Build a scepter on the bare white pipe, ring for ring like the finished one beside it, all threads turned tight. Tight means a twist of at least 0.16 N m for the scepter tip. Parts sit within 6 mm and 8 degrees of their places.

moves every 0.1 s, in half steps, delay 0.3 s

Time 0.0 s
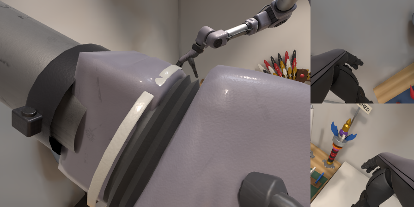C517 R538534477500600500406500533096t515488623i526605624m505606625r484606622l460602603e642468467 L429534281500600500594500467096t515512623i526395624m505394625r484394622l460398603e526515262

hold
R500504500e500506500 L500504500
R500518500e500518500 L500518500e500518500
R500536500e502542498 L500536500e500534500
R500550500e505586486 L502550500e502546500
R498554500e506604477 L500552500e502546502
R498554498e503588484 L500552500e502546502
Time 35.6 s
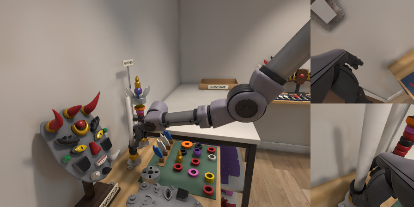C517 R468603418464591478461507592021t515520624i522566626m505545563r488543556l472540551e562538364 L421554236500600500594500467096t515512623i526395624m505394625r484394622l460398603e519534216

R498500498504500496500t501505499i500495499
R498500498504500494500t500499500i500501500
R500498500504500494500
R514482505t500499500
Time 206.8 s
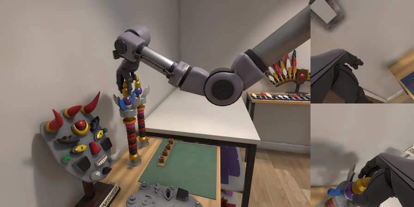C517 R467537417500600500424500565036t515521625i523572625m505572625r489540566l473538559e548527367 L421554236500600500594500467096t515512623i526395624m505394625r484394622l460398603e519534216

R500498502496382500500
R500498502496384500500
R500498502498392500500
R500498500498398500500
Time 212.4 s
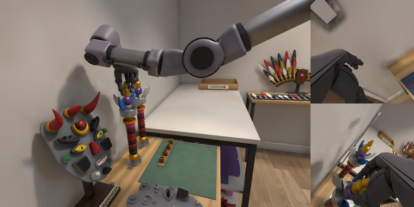C517 R467537417500600499519501598035t515521624i523571625m505571625r488541560l473539553e535514359 L421553236500600500594500467096t515512623i526395624m505394625r484394622l460398603e519534216

R500498502500384502500l500499502
R500500500500382500500
R500498500500382500500l500500501
R498498500498384500500
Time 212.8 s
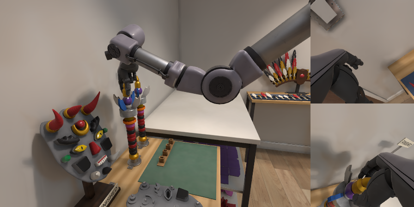C517 R467537417500600500441500581036t515521624i523572625m505572625r489540565l473538558e546526364 L421553236500600500594500467096t515512623i526395624m505394625r484394622l460398603e519534216

R500498500498382500500
R500498500498382500500
R500498502498386500500
R500498502496390500500
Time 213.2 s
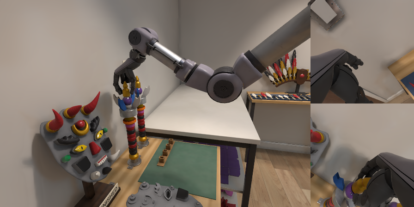C517 R467538417501600501401501512036t515522624i523572625m505572625r489540566l473538560e551524379 L421554236500600500594500467096t515512623i526395624m505394625r484394622l460398603e519534216

R500496502496396500500
R500496500498414500500
R500496500498434500500
R502500500500454500500
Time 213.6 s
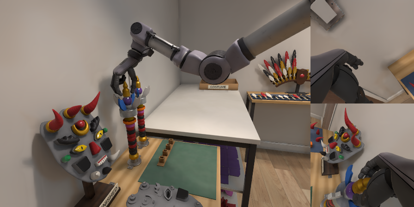C517 R467538417500600501421501438036t515522624i523572625m505572625r489540566l473538560e544507389 L421554236500600500594500467096t515512623i526395624m505394625r484394622l460398603e519534216

R502498500500472500500
hold
hold
hold
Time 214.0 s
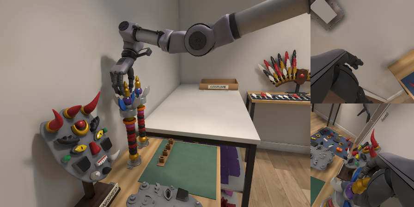C517 R467537417500600500455500411036t515522624i523572625m505572625r489540566l473538560e536487390 L421554236500600500594500467096t515512623i526395624m505394625r484394622l460398603e519534216

R500502500500498500500t500501500i500499500m500499500
R500502500500496500500t500504500i500496500m500495500
R500500500500496500500t500504500
Rt500504500i500496500m500495500
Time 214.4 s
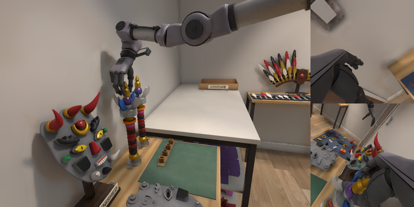C517 R467537417500600500457500410035t515522624i523572625m505572625r489540566l473538560e535485390 L421554236500600500594500467096t515512623i526395624m505394625r484394622l460398603e519534216

Rt500504500i500496500m500495500
Ri500496500m500495500
Rt500499500i500501500m500499500
R498500502500502500500t501507498i500497499m500497498r500500499l500500499
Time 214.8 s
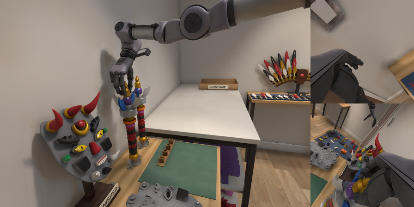C517 R467537417500600500459500409026t515526624i522567625m505567625r489540566l473538560e534481390 L421554236500600500594500467096t515512623i526395624m505394625r484394622l460398603e519534216

R498500502500512500500t501515496i500494498m500494497r500500497l500500497
R500500500500522500500t502520494i499491497m500491496
R502500498500528500500i499490498r500500497
R500500500500536500500i499490498m500491497r500500497l500500498
R500500500500558500500l500500498
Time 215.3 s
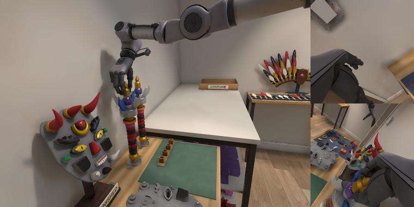C517 R467537417500600500455500411023t515528624i522566625m505565625r489540564l473538558e537491390 L421554236500600500594500467096t515512623i526395624m505394625r484394622l460398603e519534216

R500500498500580500500r500500497l500500498
R500500498500594500500r500501497l500500498
R500500500500606500500
R500500500500614500500r500501498l500501498
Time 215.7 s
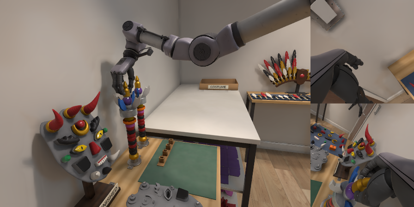C517 R467537417500600500433500426023t515528624i522566625m505565625r489540561l473538556e543504389 L421553236500600500594500467096t515512623i526395624m505394625r484394622l460398603e519534216

R498500500500616500500
R498500500500616500500
R498500500500616500500r500501499l500501499
R498500500502618500500
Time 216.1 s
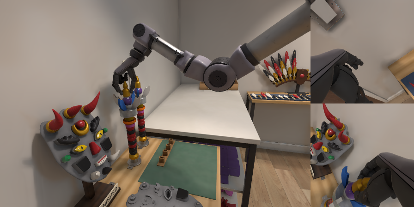C517 R467537417500600500400500499023t515528624i522566625m505565625r488541557l473538553e552524378 L421554236500600500594500467096t515512623i526395624m505394625r484394622l460398603e519534216

R498500500502618498500
R498500500502616498500r500501499l500501499
R498500500502616498500
R498500500502616498500
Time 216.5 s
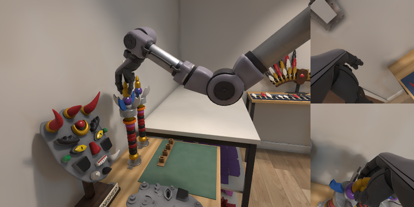C517 R467537417499600499432500573023t515528624i522566625m505565625r488542556l472539552e545525363 L421554236500600500594500467096t515512623i526395624m505394625r484394622l460398603e519534216

R498500502500618496500
R498500502500602498500
R500500502500580498500
R500498500500552498500
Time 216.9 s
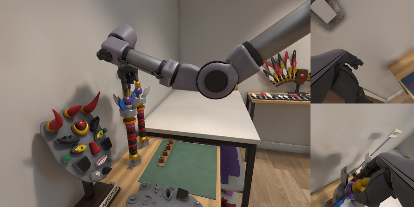C517 R467537417499600500506500600023t514527624i522565625m505564625r488543556l472540551e534512359 L421554236500600500594500467096t515512623i526395624m505394625r484394622l460398603e519534216

R500498500
hold
Rt505520494
Rt504519495i499492497m500493497
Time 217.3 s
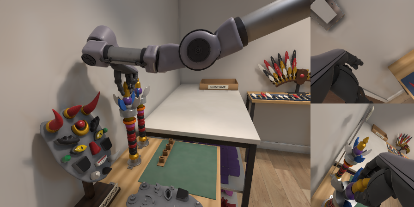C517 R467537417499600500553500585023t514527624i522565625m505564625r488543556l472540551e527498362 L421554236500600500594500467096t515512623i526395624m505394625r484394622l460398603e519534216

R500500502500502498500t502509498i500496499m500497499
R500500502500504500500t499500500i500499500m500500501
R500498502500504500500t499499500i500501500m500501500
hold
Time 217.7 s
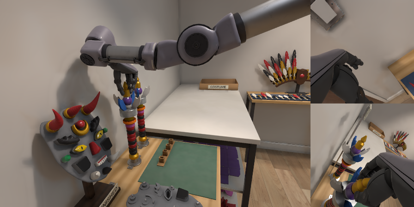C517 R467537417500600500554500584023t514527624i522565625m505564625r488543556l472540551e527498362 L421554236500600500594500467096t515512623i526395624m505394625r484394622l460398603e519534216

R500500500t501500500i500501500m500501500
Rt501499500i500502500m500502500
R500500500500486500500t501496500i500505500m500506500r500500501l500500501
R500500500500464500500t501495500i501505500r500499505l500499504
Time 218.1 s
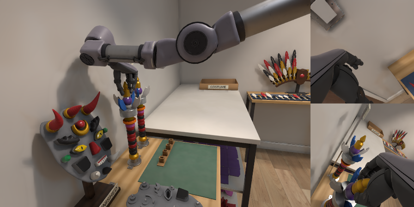C517 R467537417500600500555500583027t513524624i522566625m505566625r488543556l472540551e527497362 L421553236500600500594500467096t515512623i526395624m505394625r484394622l460398603e519534216

R500502498500434500500t501497500l501498505
R500502498500406500500t501500500r500499505l501498506
R502500498500390500500r500499505
R502500500500386500500r500499505l500500503
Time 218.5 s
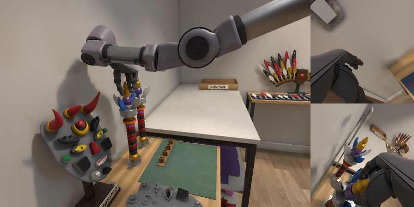C517 R467537417500600500541500591036t514520624i523571625m505571625r488542559l472539553e531507360 L421553236500600500594500467096t515512623i526395624m505394625r484394622l460398603e519534216

R502498500502384500500r500499504
R500498502502384500500l500500501
R500498500500382500500
R500498500498384500500
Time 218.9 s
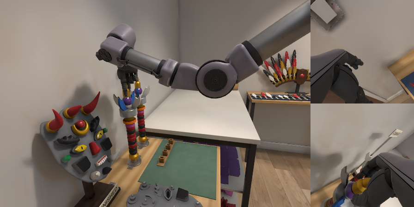C517 R467538417500600499467501594036t515521624i523572625m505572625r489541565l473538559e542523360 L421553236500600500594500467096t515512623i526395624m505394625r484394622l460398603e519534216

R500500500498382500500
R500500500498384502500
R500498502498382502500
R502498502498384500500
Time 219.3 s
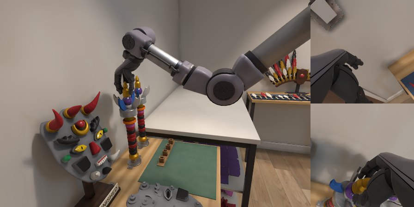C517 R467537417501600500413501549036t515521624i523572625m505572625r489540566l473538559e549527369 L421553236500600500594500467096t515512623i526395624m505394625r484394622l460398603e519534216

R500496502498388500500
R500498502498394500500
R500498502498408498500
R500498500498426498500
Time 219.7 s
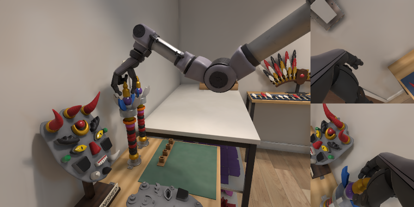C517 R467538417500600501409501460036t515521624i523572625m505572625r489540566l473538559e548515387 L421554236500600500594500467096t515512623i526395624m505394625r484394622l460398603e519534216

R500496500498446500500
R502498500500464500500
hold
hold
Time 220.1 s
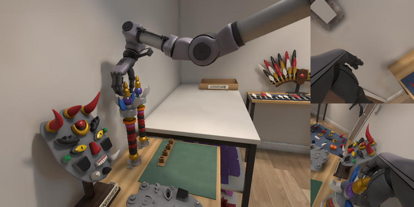C517 R467537417500600500447500415036t515521624i523572625m505572625r489540566l473538559e537492390 L421553236500600500594500467096t515512623i526395624m505394625r484394622l460398603e519534216

R502502498500500500500
hold
hold
hold
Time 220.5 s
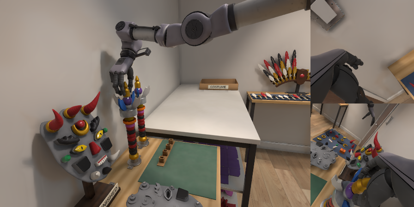C517 R467537417500600500457500410036t515521624i523572625m505572625r489540566l473538559e535486390 L421554236500600500594500467096t515512623i526395624m505394625r484394622l460398603e519534216

R500500502500504500500t500504500i500496500m500496500
R500500502500506500500t500505500i500495500m500495500
Ri500495500m500495500
Rt500504500i500495500m500495500
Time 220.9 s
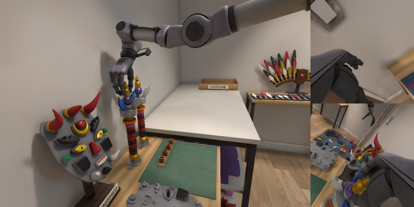C517 R467537417500600500457500410036t515521624i523572625m505572625r489540566l473538559e536487390 L421553236500600500594500467096t515512623i526395624m505394625r484394622l460398603e519534216

Rt500504500i500499500m500495500
Rt500501500i500499500m500499500
R500500500t500507498i500495498m500497498r500500499l500500499
R500500500500504500500t501515496i499491498m500493497r500500497l500500497
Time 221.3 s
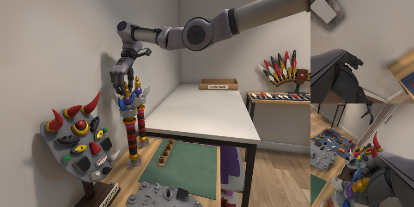C517 R467537417500600500455500411026t515526625i522567626m505566626r489540566l473538559e536489390 L421553236500600500594500467096t515512623i526395624m505394625r484394622l460398603e519534216

R498500500500520500500t502519494i499489497m500490496
R498500500500540500500i499490497r500500497
R500500500500564500500t502519494i499489497m500490496r500500497l500500498
R500500500500586500500l500500498
R500500500500600500500r500500497l500500498
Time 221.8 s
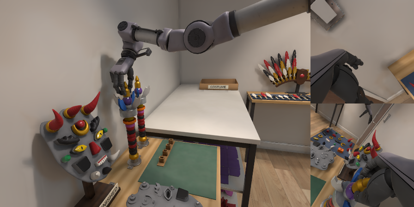C517 R467537417500600500447500415023t515528624i522566625m505565625r489540563l473538557e540498390 L421554236500600500594500467096t515512623i526395624m505394625r484394622l460398603e519534216

R498500500500610500500l500501498
R498500500500612502500r500501497l500501498
R498500500500614502500
R498500502500614500500m500491497r500501498l500501498
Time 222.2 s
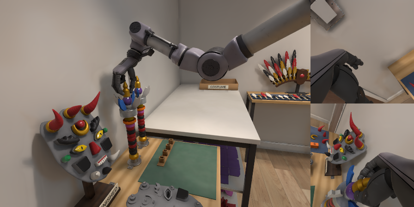C517 R467537417501600500408501461023t515528624i522565625m505565625r489540560l473538554e550519385 L421554236500600500594500467096t515512623i526395624m505394625r484394622l460398603e519534216

R498500502500616498500
R498500502502616498500r500501498
R500500502502614498500
R500500502502614498500
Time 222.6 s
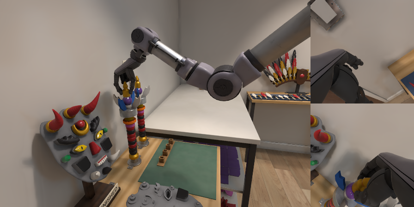C517 R467537417500600499408500540023t515527624i522565625m505565625r488542557l472539552e549527370 L421554236500600500594500467096t515512623i526395624m505394625r484394622l460398603e519534216

R500500502502616498500
R500500502502614498500
R500500502500616498500
R500500502500602500500
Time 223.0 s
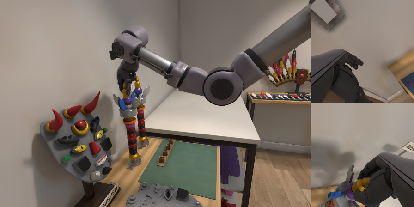C517 R467538417500600499465501594023t515527624i522565625m505564625r488542556l472539551e540521359 L421553236500600500594500467096t515512623i526395624m505394625r484394622l460398603e519534216

R500500502502582500500
R502500500502552500500
R502498502500524500500
hold
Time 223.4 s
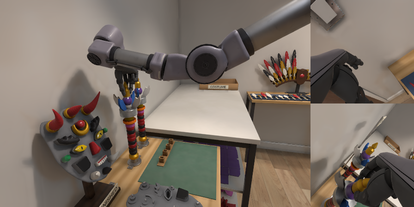C517 R467538417500600500539500592023t514527624i522565625m505564625r488542556l472540551e529503361 L421553236500600500594500467096t515512623i526395624m505394625r484394622l460398603e519534216

hold
hold
R500500500500504500500t501510498i500495499m500496499
R500500500500506500500t499500500i500500501m500499500
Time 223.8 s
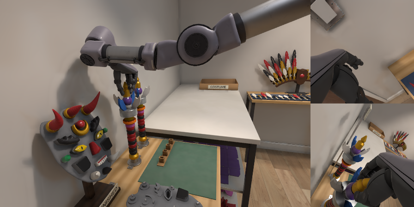C517 R467537417500600500554500584023t515527624i522565625m505564625r488542556l472540551e527498362 L421553236500600500594500467096t515512623i526395624m505394625r484394622l460398603e519534216

Rt500499500i500501500m500501500
hold
Rt501500499i500501499m500501499
R500500500500496500500i500501500m500501500
